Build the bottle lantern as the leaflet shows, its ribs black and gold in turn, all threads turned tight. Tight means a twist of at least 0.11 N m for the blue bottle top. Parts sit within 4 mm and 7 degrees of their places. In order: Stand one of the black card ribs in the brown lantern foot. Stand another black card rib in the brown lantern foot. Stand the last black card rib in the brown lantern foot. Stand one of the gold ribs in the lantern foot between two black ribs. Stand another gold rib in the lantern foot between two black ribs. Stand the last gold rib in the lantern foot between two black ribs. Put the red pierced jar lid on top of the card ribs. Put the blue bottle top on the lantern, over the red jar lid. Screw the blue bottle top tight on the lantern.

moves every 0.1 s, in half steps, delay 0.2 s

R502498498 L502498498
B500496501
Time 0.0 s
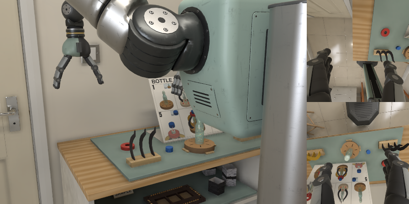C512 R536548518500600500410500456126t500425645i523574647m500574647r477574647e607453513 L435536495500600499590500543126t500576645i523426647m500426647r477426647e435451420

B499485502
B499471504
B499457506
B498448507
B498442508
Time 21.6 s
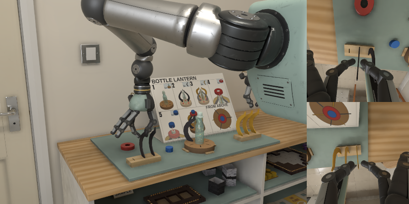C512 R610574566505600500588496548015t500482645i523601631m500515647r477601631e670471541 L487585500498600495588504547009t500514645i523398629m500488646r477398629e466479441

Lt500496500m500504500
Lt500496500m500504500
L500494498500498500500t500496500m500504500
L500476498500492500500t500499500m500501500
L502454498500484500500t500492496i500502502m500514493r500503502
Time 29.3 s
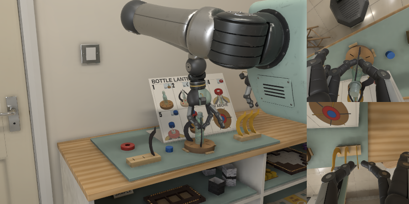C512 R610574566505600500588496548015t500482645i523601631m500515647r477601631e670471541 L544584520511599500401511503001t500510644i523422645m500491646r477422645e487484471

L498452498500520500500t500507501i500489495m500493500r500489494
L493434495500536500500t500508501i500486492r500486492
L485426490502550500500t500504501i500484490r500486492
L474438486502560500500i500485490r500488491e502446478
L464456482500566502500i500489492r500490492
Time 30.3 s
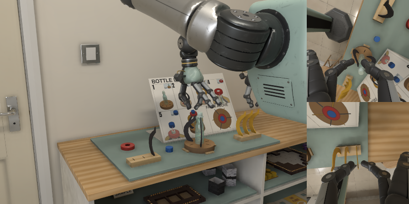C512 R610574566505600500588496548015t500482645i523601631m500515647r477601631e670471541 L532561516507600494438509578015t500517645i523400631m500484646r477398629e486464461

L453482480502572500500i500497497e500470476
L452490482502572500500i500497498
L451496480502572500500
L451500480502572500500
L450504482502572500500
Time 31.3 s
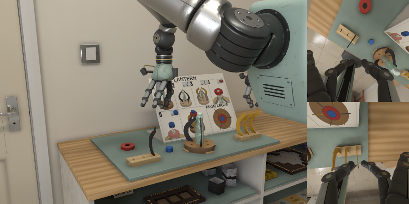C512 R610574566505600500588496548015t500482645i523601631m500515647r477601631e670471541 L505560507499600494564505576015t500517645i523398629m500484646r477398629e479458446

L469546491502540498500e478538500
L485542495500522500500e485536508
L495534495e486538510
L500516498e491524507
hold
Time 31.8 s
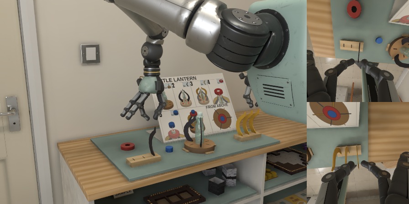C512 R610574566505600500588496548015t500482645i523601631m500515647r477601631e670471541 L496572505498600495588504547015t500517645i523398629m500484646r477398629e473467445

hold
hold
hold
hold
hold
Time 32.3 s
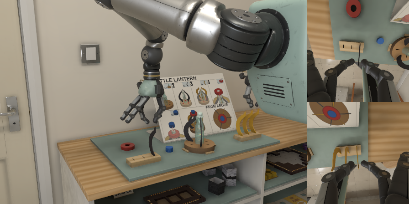C512 R610574566505600500588496548015t500482645i523601631m500515647r477601631e670471541 L496573505498600495588504547015t500517645i523398629m500484646r477398629e472468445

L502500498
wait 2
L500498498
R501500496 L500500498
R503516494 L500516498500502500500
R505534495498500500500 L501532496
R505546495e494536513 L501542496
R503544494e498544514 L500542500
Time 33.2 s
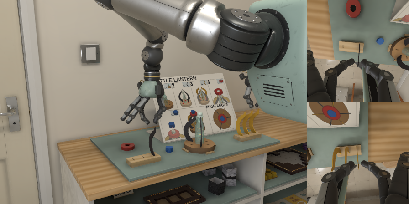C512 R610576566505600500588496548015t500482645i523601631m500515647r477601631e669473542 L496576505498600495589504546015t500517645i523398629m500484646r477398629e472471447

R503534496 L500532498500500502500
R503520496 L501518496e497520508
R501506496 L501506496e495516503
hold
hold
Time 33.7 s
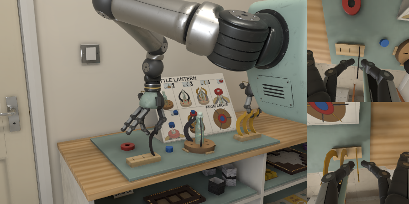C512 R611586565505600499588496548015t500482645i523601631m500515647r477601631e670480544 L496584505497600495589505546015t500517645i523398629m500484646r477398629e471476449

hold
L500500500t500499500
Lt500495500m500504500
L501500496
L501500496t500495500
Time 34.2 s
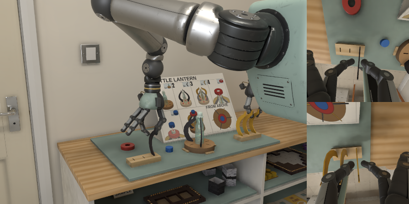C512 R611585565505600499588496548015t500482645i523601631m500515647r477601631e670480544 L496584505497600495589505546014t500516645i523398629m500484646r477398629e471476449

Lt500495500m500504500
Lt500495500m500504500
Lt500495500
L500494498t500496500m500504500
L500474498500506500500t500497498m500505498
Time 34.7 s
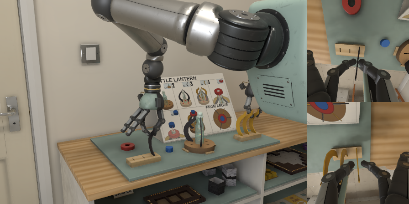C512 R611585565505600499588496548015t500482645i523601631m500515647r477601631e670480544 L496585505497600495589505546002t500509645i523398629m500490646r477398629e471476449

L503452496500514500500t500488494i500505504m500519491r500503503
L515432496500524500500t500481489i500506505m500529482r500506505
L527426494500532500500t500478487i500506505m500532479r500506505
L554438492500544502500i500506505m500531480r500506505
L579458490500552502500i500506505r500506505
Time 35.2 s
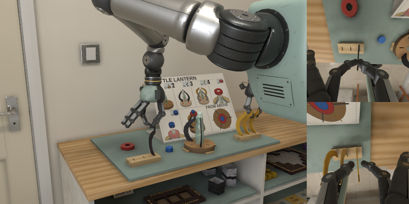C512 R611585565505600499588496548015t500482645i523601631m500515647r477601631e670480544 L498573504496600496594505533000t500506644i523402633m500494645r477401633e473468446

L596468493500560502500t500480488i500507505r500506505e542464531
L604476495502564502500i500507504r500506504e550466541
L599482500502560502500t500483490i500507504m500527483r500506504
L586486506500552502500t500489494i500507504m500518490r500506504
L581492513500550502500t500495497i500507504m500509496r500505503
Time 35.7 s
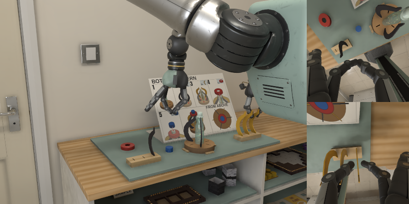C512 R611585565505600499588496548015t500482645i523601631m500515647r477601631e670480544 L521563503492600500598508480000t500505643i523412640m500494645r477411640e484459454

L582498519502552500500t500502500i500507504m500499500r500501501
L579504527502550500500i500504502r500495497
L575510534502548500500i500498499r500491494
L568514541502544500500i500494496r500491494
L561520546504542501500t500492495i500492495m500513493r500492494e558508544
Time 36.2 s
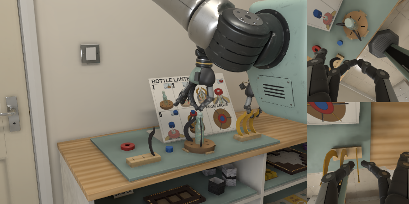C512 R611585565505600499588496548015t500482645i523601631m500515647r477601631e669480544 L544563509491600504577509437000t500508644i523420644m500492646r477415642e499457467

L552526553504538501500t500502501i500480486m500498502r500486489
L543532560502532498500t500501501m500498502
L522538566502524498500t500502501
L498540562502514500500t500500501m500502501
L486530546t500495497i500501501m500512494r500500499
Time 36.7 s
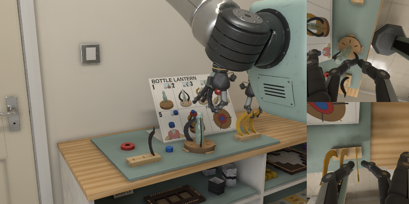C512 R611585565505600499588496548015t500482645i523601631m500515647r477601631e669480544 L559570525494599508550510414000t500509644i523400631m500491647r477400632e513462478

L486518526t500486492i500506505m500525485r500504503
L491508509t500479487m500532477r500506505
Lt500486492i500506505m500523486r500506505
Lt500493496i500506505m500513493r500506505
Lt500500499i500507505m500503498r500506505
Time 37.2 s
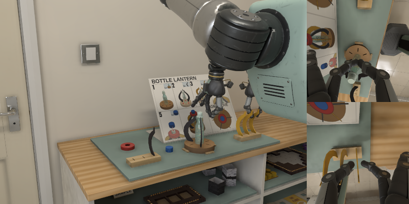C512 R611585565505600499588496548015t500482645i523601631m500515647r477601631e670480544 L557577534494599509546511412000t500506643i523403634m500495645r477402633e515466481

Lt500503500i500507505m500499500r500507505
Li500503502m500499500
Lr500500499
Lt500497498i500497498m500506497r500498498
Lt500487494m500519489r500499499
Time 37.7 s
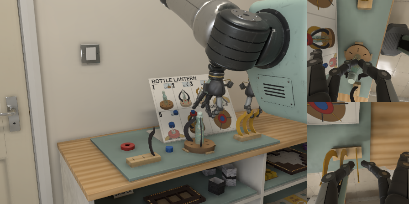C512 R611585565505600499588496548015t500482645i523601631m500515647r477601631e669480544 L557577534494599509546511412000t500510643i523410640m500493645r477411640e515466481

Lt500480489i500500499m500529480r500505503
Lt500486493i500505503m500520488r500507504
Lt500493497i500507504m500511495r500507504
Lt500501500i500507504m500502500r500507504
L499498496t500503501i500507504m500497501r500507504
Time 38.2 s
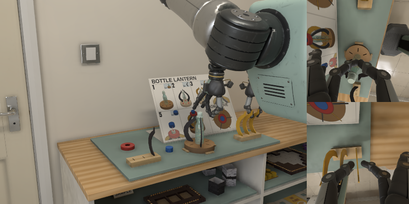C512 R611585565505600499588496548015t500482645i523601631m500515647r477601631e669480544 L557577534494599509546511412000t500507642i523411640m500496644r477414641e515466481

Lt500503501i500502501r500502501
Li500498499r500496497
Lt500496498i500494496m500507497r500491495
Lt500486494m500520489
Lt500479489i500500499m500529481r500499500
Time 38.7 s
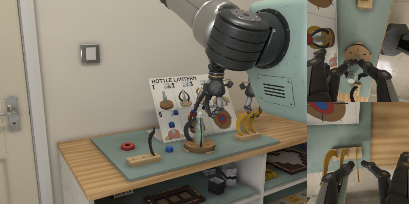C512 R611585565505600499588496548015t500482645i523601631m500515647r477601631e669480544 L557576534494599509546511412000t500510643i523416643m500493645r477418643e515466481

Lt500484491i500507504m500523485r500507504
Lt500491495i500507504m500514492r500507504
L499486496t500494496i500503502m500511494r500503501
L495466495500498500500t500503499i500491495m500501498r500491495
L481450491500488500500t500512502i500481488m500488503r500482488
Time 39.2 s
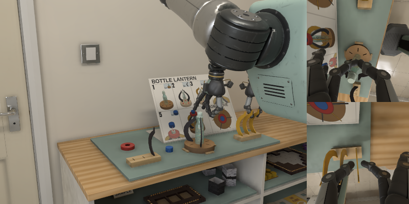C512 R611585565505600499588496548015t500482645i523601631m500515647r477601631e669480544 L557576534494599509546511412000t500507642i523419644m500495644r477418644e515465481

L460446481500474500500t500514502i500481487m500484504r500481487
L440450472498460498500t500511502m500487503r500488491
L419456465496446497500t500506501i500494495m500494501r500494495
L409466461496438497500t500501501m500499500r500498498
L410476457498436498500m500501500
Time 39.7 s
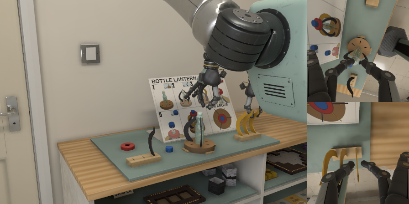C512 R611585565505600499588496548015t500482645i523601631m500515647r477601631e669480544 L546563530492599507566510426021t500520644i523399631m500482647r477399630e505459472

L410482455498434500500t500498501r500498498
L412490455498434498500m500502500
L414502454498434498500
L413510451498434498500t500499500e447516453
L411516449498432498500t500499500m500501500
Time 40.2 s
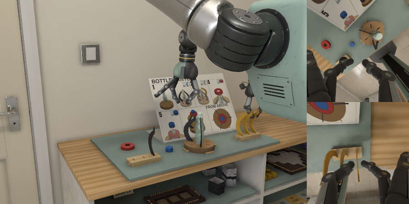C512 R611585565505600499588496548015t500482645i523601631m500515647r477601631e670480544 L522559519493600501597507478019t500519645i523397629m500482647r477400631e487460459

L415522450498434498500
L428532454498442498500t500498500m500501500
L443538464500454498500
L463540476500470498500t500499500
L484536487
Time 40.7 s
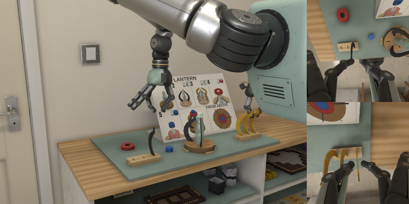C512 R611585565505600499588496548015t500482645i523601631m500515647r477601631e670480544 L500565506496600496593505537016t500518645i523397629m500484647r477399631e473468445

L497526495500498502500
hold
hold
hold
hold
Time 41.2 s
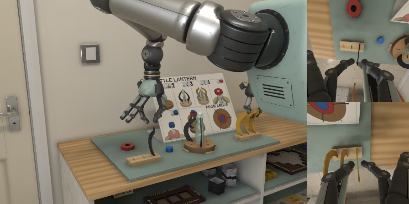C512 R611585565505600499588496548015t500482645i523601631m500515647r477601631e670480544 L496572504497600495589505546016t500517645i523397629m500484647r477399631e471471445

L499518496503498496500
L497536495505498495500
L495546495505500495500
L496544497503500496500e495522505
L500532498
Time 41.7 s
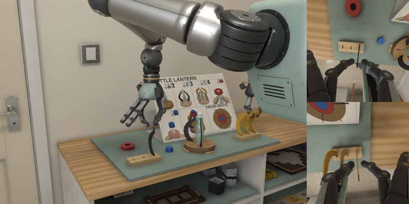C512 R611585565505600499588496548015t500482645i523601631m500515647r477601631e670480544 L496578504499600497588502547016t500517645i523397629m500484647r477399631e469476444

L502520498
hold
L500500498
hold
hold
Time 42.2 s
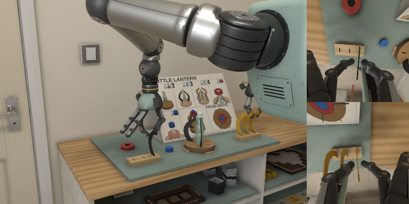C512 R611585565505600499588496548015t500482645i523601631m500515647r477601631e670480544 L496584504500600498588501547016t500517645i523397629m500484647r477399631e469478445

L500500498t500497500m500504500r500498498
Lt500496500m500505500
L500500498t500496500m500506500
Lt500496500m500506500
Lt500496500m500506500
Lt500496500m500506499
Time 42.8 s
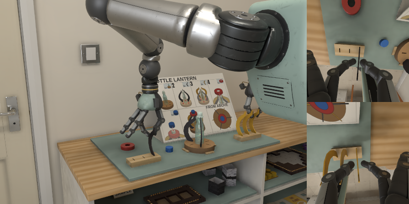C512 R611585565505600499588496548015t500482645i523601631m500515647r477601631e670480544 L495585504500600498588501547006t500513645i523397629m500490647r477400631e468478445

Lt500496500
Lt500496499i500501500m500507497r500498498
L500494498t500488494i500503503m500520489r500501500
L500490498t500480489i500506505m500531480r500503503
L501482496t500478487i500506505m500533478r500505504
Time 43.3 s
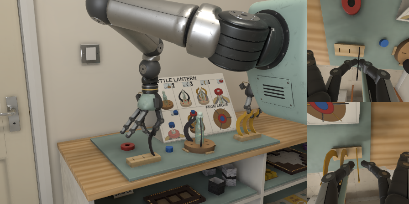C512 R611585565505600499588496548015t500482645i523601631m500515647r477601631e670480544 L495584504500600498588501547000t500510645i523398630m500494646r477401632e469478445

L501476496i500508506r500505504
L500468498i500506505r500506504
L502464498i500503502r500505504
L502468498i500501501
L500476498r500504503
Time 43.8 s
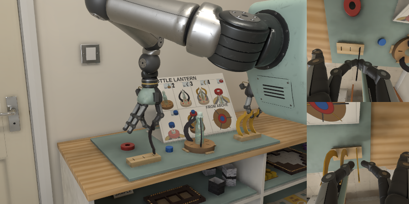C512 R611585565505600499588496548015t500482645i523601631m500515647r477601631e670480544 L495577504500600498588501547000t500509644i523410639m500495646r477409639e469474443

L500486498i500502501r500503502
Li500501501r500501500
hold
Li500502501
Li500501501
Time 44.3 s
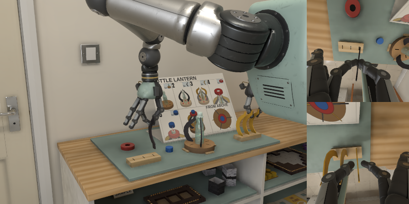C512 R611585565505600499588496548015t500482645i523601631m500515647r477601631e670480544 L495574504500600498588501547000t500509644i523411640m500495646r477415642e469473442

hold
L505496509500504500500i500501501
L511492530500512500500i500500499
L521486556500524502500
L533478584499536504500
L539474599501542504500
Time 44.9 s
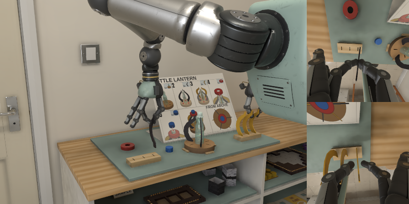C512 R611585565505600499588496548015t500482645i523601631m500515647r477601631e670480544 L497573509500600498591501541000t500509644i523414642m500495646r477416643e473472449

L541476596501542504500
L543478586501544504500e581486576
L546482576501546504500
L548484567503544505500
L550488553504542503500
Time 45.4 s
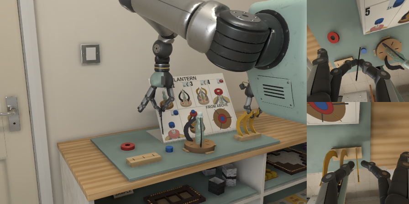C512 R611586566505600499588496548015t500482645i523601631m500515647r477601631e670480544 L508568535496600498600504502000t500509644i523417644m500495646r477416643e493468469

L552492539502542502500
L556496529502544502500
L562498520504546503500
L565502509504546503500
L568506495504544503500
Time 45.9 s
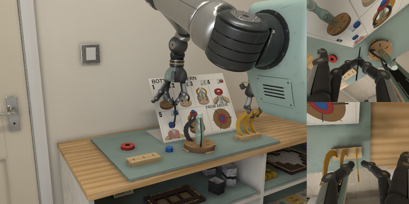C512 R611585565505600499588496548015t500482645i523601631m500515647r477601631e670480544 L523566548493600502591507460000t500509644i523417644m500495646r477416643e508466478

L567508487504542503500
L568510479502542500500
L572514469502542500500
L571520459502540500500
L571528451502536500500
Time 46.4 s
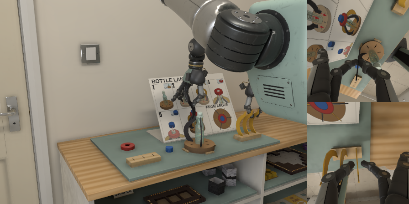C512 R611585565505600499588496548015t500482645i523601631m500515647r477601631e670480544 L542568546493599508567510426000t500509644i523417644m500495646r477416643e514463479

L554530454502526500500
L530528466500514500500
L511518480
L502508490
hold
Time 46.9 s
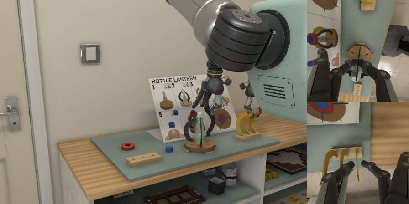C512 R611585565505600499588496548015t500482645i523601631m500515647r477601631e670480544 L557576535495599510546511412000t500509644i523417644m500495646r477416643e516464481

hold
hold
hold
L491504503498500498500
L485510508
L485510506498500498500
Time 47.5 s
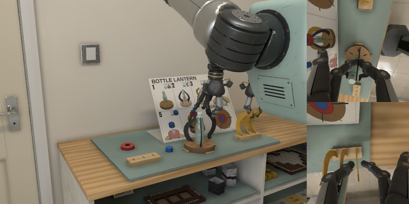C512 R611585565505600499588496548015t500482645i523601631m500515647r477601631e670480544 L556577535495599509547510412000t500509644i523417644m500495646r477416643e516465481

L492504501
L496500497
R501498496 L498498498500500500500
hold
hold
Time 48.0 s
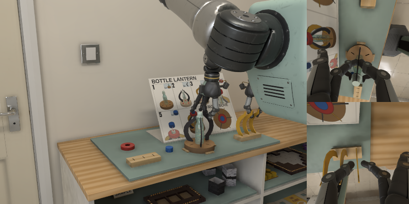C512 R611585565505600499588496548015t500482645i523601631m500515647r477601631e670480544 L554578537496600508547509412000t500509644i523417644m500495646r477416643e515466481

hold
L501502496
L501504496
L501508496
L499508496
L498506498
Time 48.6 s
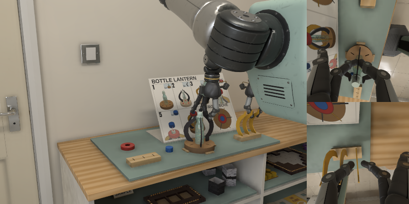C512 R611586565505600499588496548015t500482645i523601631m500515647r477601631e670480544 L554580537496600508547509412000t500509644i523417644m500495646r477416643e515467481

L498500498
hold
hold
L499508496
L498516498
L498518498
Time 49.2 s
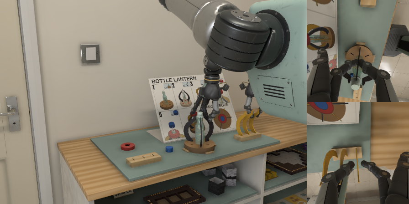C512 R611586565505600499588496548015t500482645i523601631m500515647r477601631e670480544 L554581537496600508547509412000t500509644i523417644m500495646r477416643e515468482

L500514498
L501506496
hold
L499502496
hold
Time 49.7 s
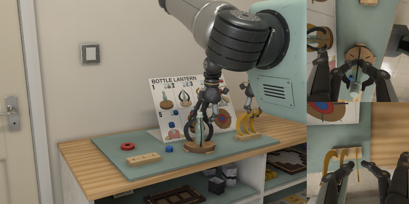C512 R611585565505600499588496548015t500482645i523601631m500515647r477601631e670480544 L554584537496600508547509412000t500509644i523417644m500495646r477416643e515470483

Rt500501500i500502498m500498500r500502498 Lt500484492i500495497m500525485r500496497
Rt500505500m500495500 L499500496t500495498i500498499m500509496r500499499
R498500498m500495500 L499498496t500501500i500500501m500500501r500499500
Ri500502498m500495500r500502498 Lm500499500
Rt500505500m500494500 Lt500501500
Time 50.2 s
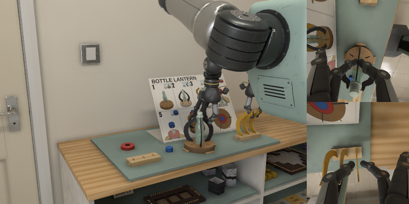C512 R611586565505600499588496548009t500485645i523600631m500512647r477600631e669480544 L554584537496600508547509412000t500510644i523416643m500494646r477419645e515470483

Rm500494500 L501498496i500499500m500500499
R501498496t500504500m500495500 L500494498t500504500i500495497m500496499r500495497
Rt500501500m500498499 L500476498500498500500t500509500i500491495m500491499r500491494
R500494498500498500500t500508496i500501499m500486492r500501499 L498456498500494500500t500513500i500489493m500487500r500487491
R500476498500496500500t500517491i500498501m500474484r500498501 L490436496500490500500t500513501i500489493m500487501r500492494
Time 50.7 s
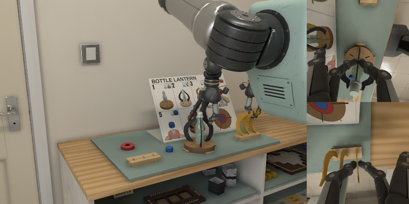C512 R611586565505600499588496548000t500489645i523600632m500507648r477600632e670480544 L554582537496600508547509412007t500514644i523413641m500489646r477412641e515469482

R499452496500492500500t500522487i500495504m500467477r500495504 L481424495500486500500t500513501i500492494m500488501
R497422493500488500500i500494505m500468478r500494505 L459436491498482500500t500512500i500494495m500489500r500495496
R495402491500484500500i500495503r500495503 L439460490498478498500t500513500i500493494m500489500r500493494
R488392486500478500500i500497502r500497502e499446480 L412482492498474498500t500513500m500488500
R483396481500476498500t500520489i500498502r500498502e488434476 L396502491496470497500t500513500m500488500
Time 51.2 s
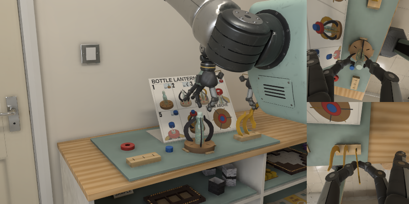C512 R611570565504600499583497556000t500491644i523592638m500505646r477592638e672473541 L546566536495600507560508421043t500532645i523401633m500471646r477401632e509460475

R474402473500476498500i500494503r500494503e480428472 L386512492496464497500t500513500i500497497m500488500r500496497
R469418465500478500500i500496502r500496502e474432472 L386516490498464498500m500491500
R464434458500478500500i500499500r500499500e470440473 L388520490498462498500t500505500m500494500r500497498
R459450453500478498500e467456480 L392524493498460498500i500497497
R450466445502476500500e459470489 L391530495498458498500
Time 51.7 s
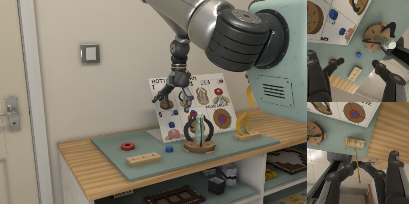C512 R604546558505600501569496573000t500491644i523583644m500505646r477583644e668455533 L516570534497600503583504444073t500547645i523400632m500456647r477397629e494464468

R439476438502474500500e453474492 L391532495498456498500
R431482436500470500500 L393536495498456498500
R425488435500466500500 L395540495498454498500
R419496438502462500500 L398544494500454498500
R415502440502458500500 L408546495500458500500
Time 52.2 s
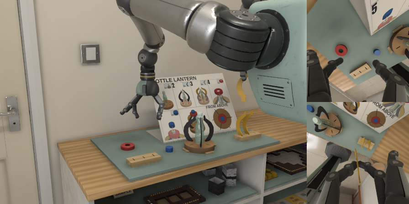C512 R587540542505600504546494588000t500491644i523583644m500505646r477583644e655447530 L486579533499600499599501483074t500547645i523400632m500455647r477398630e484474465

R408510441502456500500 L430554495500468500500
R405516446502454502500e405494487 L462558498502480500500
R403522450500448502500 L482550499502490500500
R402526454502448502500 L496532499
R407530459502450502500 L502514498
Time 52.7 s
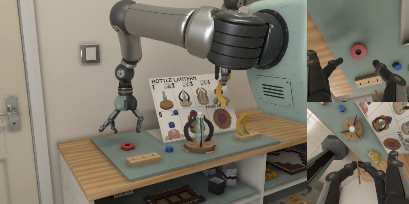C512 R561543527502600507504493600000t500491644i523583644m500505646r477583644e631445527 L470594533500600499600500510074t500547645i523400632m500455647r477398630e481487466

R414534466502452502500
R429540476502460502500
R444550485500466502500
R458562495500472502500
R475570506502480502500
